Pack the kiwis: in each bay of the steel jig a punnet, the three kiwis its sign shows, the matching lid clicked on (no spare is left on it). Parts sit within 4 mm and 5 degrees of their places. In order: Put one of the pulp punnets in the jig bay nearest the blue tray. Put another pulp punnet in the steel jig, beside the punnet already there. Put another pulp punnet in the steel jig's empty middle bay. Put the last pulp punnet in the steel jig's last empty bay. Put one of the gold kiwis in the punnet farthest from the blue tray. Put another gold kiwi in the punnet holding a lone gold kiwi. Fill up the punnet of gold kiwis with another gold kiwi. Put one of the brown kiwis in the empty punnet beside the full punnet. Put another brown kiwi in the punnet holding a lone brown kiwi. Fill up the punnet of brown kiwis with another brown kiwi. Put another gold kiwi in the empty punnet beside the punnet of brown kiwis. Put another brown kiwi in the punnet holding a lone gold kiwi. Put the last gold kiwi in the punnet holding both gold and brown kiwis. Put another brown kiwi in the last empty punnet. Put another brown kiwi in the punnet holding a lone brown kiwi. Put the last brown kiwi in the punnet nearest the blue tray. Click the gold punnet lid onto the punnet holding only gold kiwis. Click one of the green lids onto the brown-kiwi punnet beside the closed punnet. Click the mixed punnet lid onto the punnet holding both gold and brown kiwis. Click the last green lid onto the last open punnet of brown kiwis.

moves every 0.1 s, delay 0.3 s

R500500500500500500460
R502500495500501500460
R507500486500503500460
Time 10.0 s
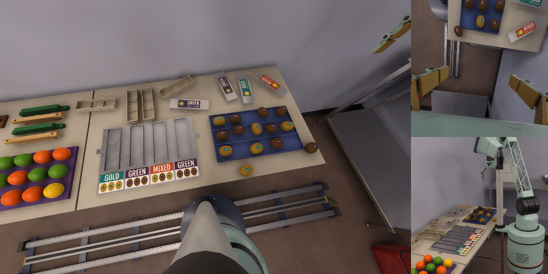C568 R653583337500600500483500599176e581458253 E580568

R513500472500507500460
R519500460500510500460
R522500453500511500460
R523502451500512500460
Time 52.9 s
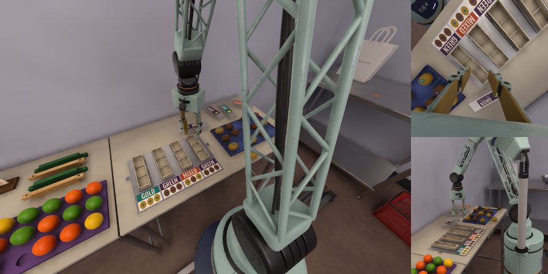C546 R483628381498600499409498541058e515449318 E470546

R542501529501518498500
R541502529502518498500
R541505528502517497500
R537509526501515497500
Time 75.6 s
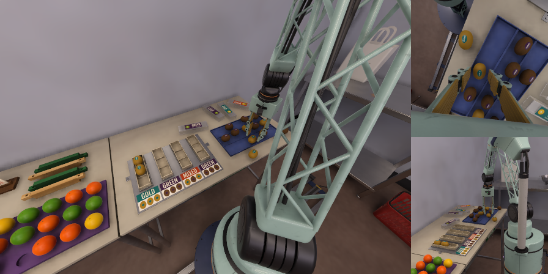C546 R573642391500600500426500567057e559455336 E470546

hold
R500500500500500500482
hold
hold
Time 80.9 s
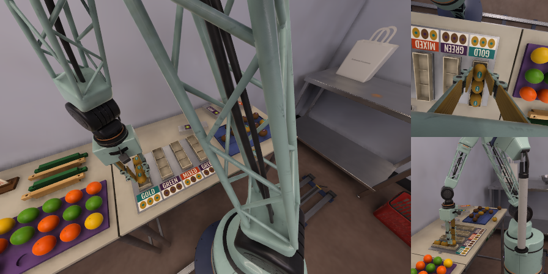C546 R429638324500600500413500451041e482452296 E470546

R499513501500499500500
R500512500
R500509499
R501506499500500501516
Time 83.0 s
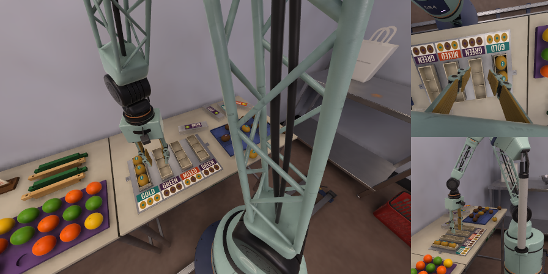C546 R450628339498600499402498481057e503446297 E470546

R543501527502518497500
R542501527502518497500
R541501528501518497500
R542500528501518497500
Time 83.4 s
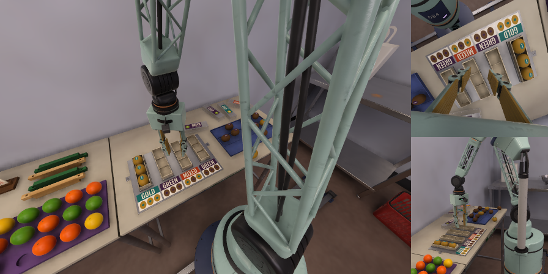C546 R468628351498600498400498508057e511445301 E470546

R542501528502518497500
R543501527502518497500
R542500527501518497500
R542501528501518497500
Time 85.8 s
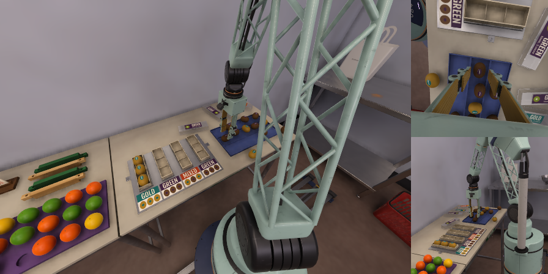C546 R533641393500600500452500588057e537454335 E470546

hold
hold
R500500500500500500482
hold
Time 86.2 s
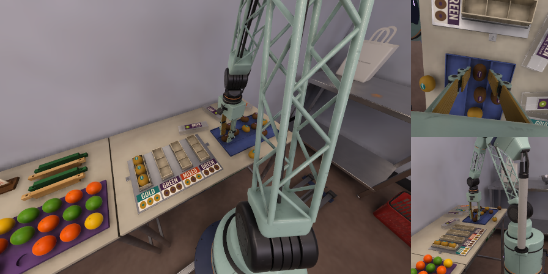C546 R533646393500600500452500588057e536456340 E470546

hold
hold
hold
hold
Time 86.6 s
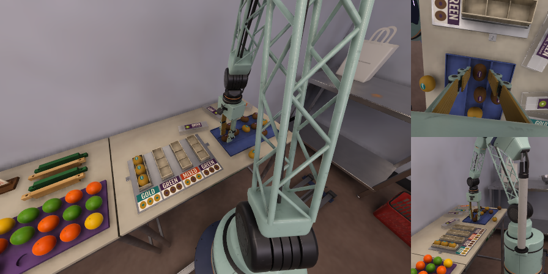C546 R533646393500600500452500588054e536456340 E470546

R500500500500500499496
hold
hold
hold
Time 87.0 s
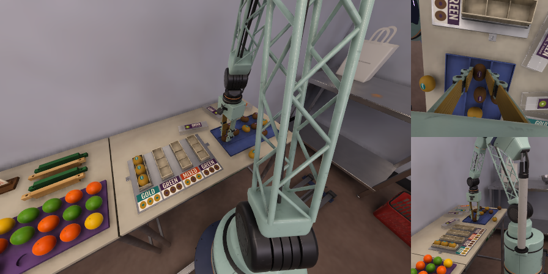C546 R533646393500600500452500588041e536456340 E470546

R500490500500500501500
R499479499
R492468497500497500500
R483465496500492500500
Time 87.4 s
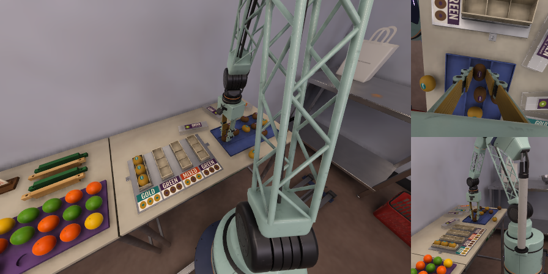C546 R533646393501600500452500588041e536456340 E470546

R472473492499487500500
R464487490499484500500
R461496489499482501500
R461498488499481502500
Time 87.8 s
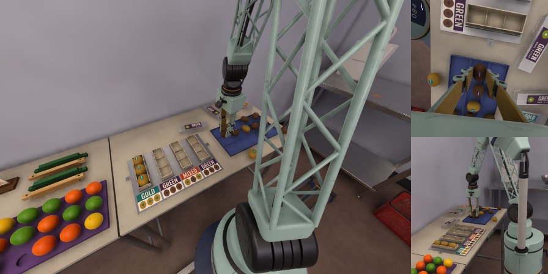C546 R529633392500600501447500585041e535450327 E470546

R461499488499481502500
R460500488499482502500
R460500488499482502500
R461501488499482503500
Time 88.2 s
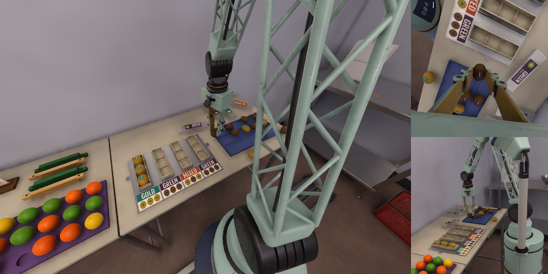C546 R513629387502600501427501568041e527448321 E470546

R461501488499482503500
R461501488499481502500
R460501488499481502500
R461501488499482502500
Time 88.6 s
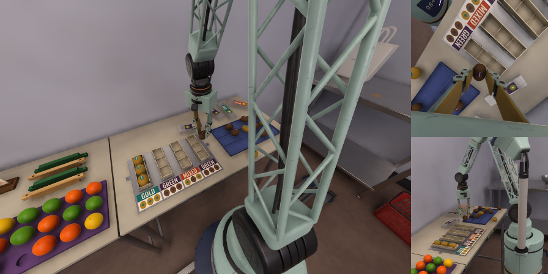C546 R496629382502600501411501545041e520448318 E470546

R461500488499482502500
R460500488499482502500
R461501488499482502500
R461502488499481502500
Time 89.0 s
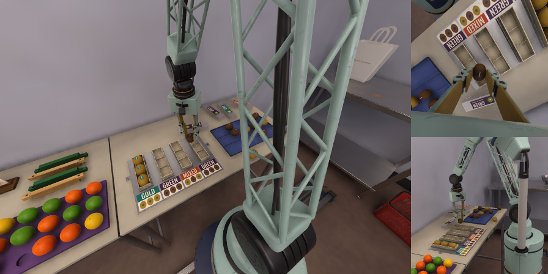C546 R479629377502600501402502519041e512449316 E470546

R460501488499481502500
R460501488499482502500
R461504488499482502500
R461507488499482502500
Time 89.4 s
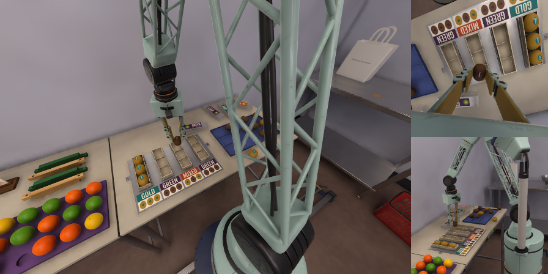C546 R462629372502600501400502491041e503450315 E470546

R464512489499484502500
R470515491499487502500
R481516495499491502500
R492514497
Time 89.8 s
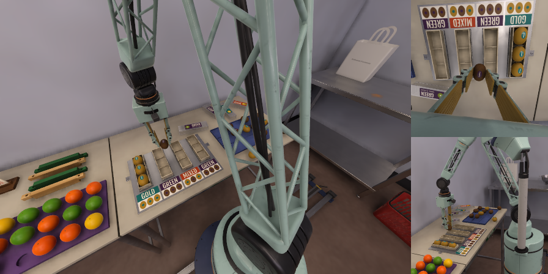C546 R445631367502600501407502464041e494453314 E470546

R498509499500499502500
R499504500500499501500
R500501500
hold
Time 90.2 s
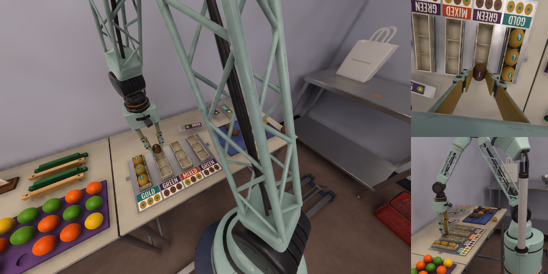C546 R436637364501600500413501452041e486457317 E470546

hold
hold
R500505500
R499510500
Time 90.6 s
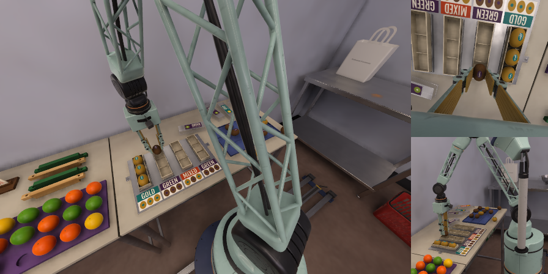C546 R436638364500600500413500451041e486457317 E470546

R499513500500499500500
R500512500
R500509500
R500505500500500500516
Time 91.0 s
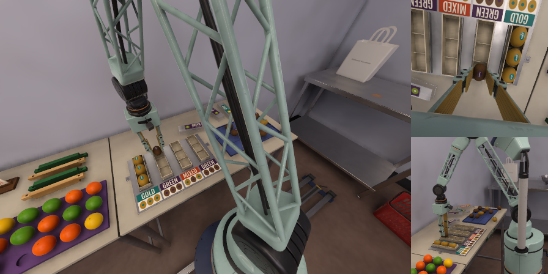C546 R436641364500600500413500451041e484458319 E470546

R500502500
hold
hold
hold
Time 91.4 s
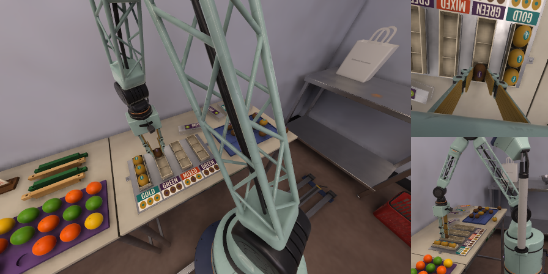C546 R436644364500600500413500450041e481460321 E470546

hold
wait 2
R500490500
R502478501
R513468507500499500500
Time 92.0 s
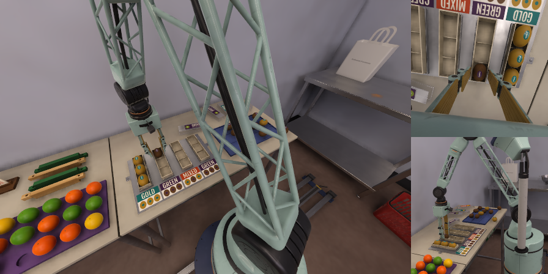C546 R436645364500600500413500450057e481460321 E470546

R525467514500497500500
R538475521500495500500
R545486525500494500500
R549494528500494499500
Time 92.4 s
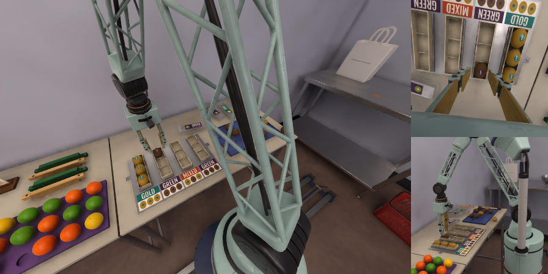C546 R438636366500600500414500449057e488456317 E470546

R550497527500494498500
R550500527500494498500
R550501528501493498500
R550501528502493498500
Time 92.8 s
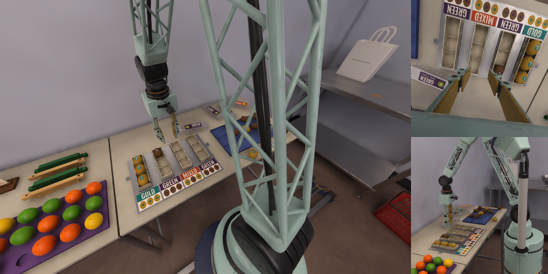C546 R454629374498600500418498443057e502451317 E470546

R550501527502494497500
R550501527501494497500
R550501528501493497500
R551501529501493497500
